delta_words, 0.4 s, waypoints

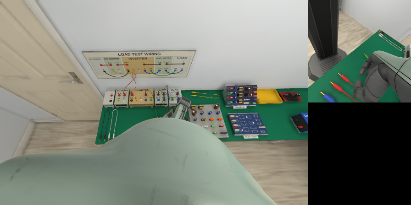R 138 932 296, 25 96 -12, -94 22 -25, 6, tips 22 38 129, 24 74 131, 8 52 89, -14 48 79. Base. Head 15 61. Camera 1002, 0 88 48, 100 0 0

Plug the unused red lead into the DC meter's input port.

R right 13 down 48 near 36 tipnear 9 ccw 6 tipleft 1 close 1t500500500i500500499m500500499r500500500 B500500500 E501500
